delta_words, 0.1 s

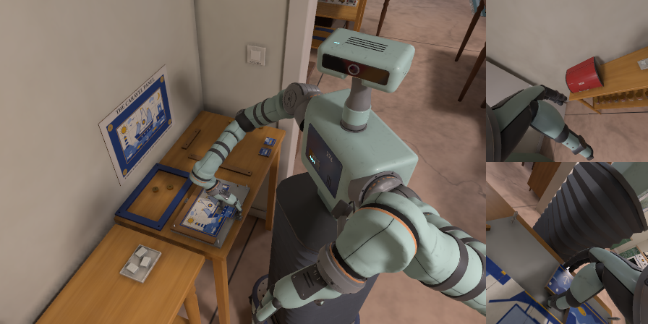R -50 1068 837, -1 100 0, 93 1 -38, 57, tips 13 4 105, 18 73 105, 4 74 105. L 69 517 218, 0 100 0, 95 0 31, 81, tips 13 10 103, 18 -89 104, 3 -90 105. Base. Camera 1092, 0 70 72, 100 0 0

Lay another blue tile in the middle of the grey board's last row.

R right 1 up 5 tipaway 2 tipleft 5 close 1t499500500i500500500m500499500 L right 0 tipaway 0 B500500500
